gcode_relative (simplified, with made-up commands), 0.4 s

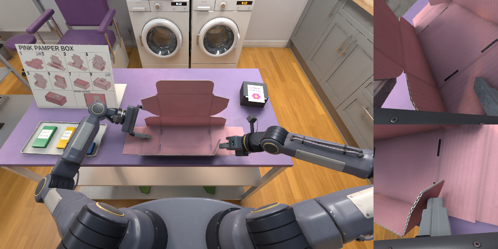R 380 -149 55, 32 55 -77, 21 -83 -51, 0. L 491 155 53, 0 -91 -41, -68 31 -67, 108. Base. Head 0 55. Camera 42 -1 693, 57 0 -82, 0 -100 0

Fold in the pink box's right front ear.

T1 G91 G1 X-0.8 Y63.3 Z-11.3 A-9.0 B-4.0 C-4.1 S0.0
T2 G91 G1 X0.2 Y0.4 Z-0.2 A0.0 B0.0 C0.0 S110.0
